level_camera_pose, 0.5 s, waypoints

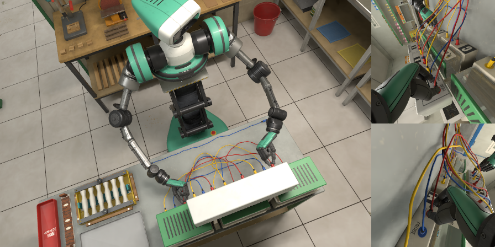R -172 1323 234, 27 41 -87, 94 7 32, 0, tips 15 35 124, 16 56 125, 6 44 69, -10 41 61, -22 41 55. L 244 1130 358, 31 42 -86, 95 -6 31, 0, tips 18 -36 124, 17 -55 126, 6 -45 64, -10 -42 57, -22 -41 52. Base. Camera 1370, -11 88 45, 99 12 0
R457831309527541413594507532000t500500500i500500500m500500500r500500500l500500500 L561783339531542414595494531000t500500500i500500500m500500500r500500500l500500500 B500500500

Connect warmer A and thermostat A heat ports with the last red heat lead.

R457831308527541413594507532009t500496500i498508500m500500504r500499504l501499504 L562784338532540414594494533010t498506500i498490499m500503505r500500503l500501504 B501500500
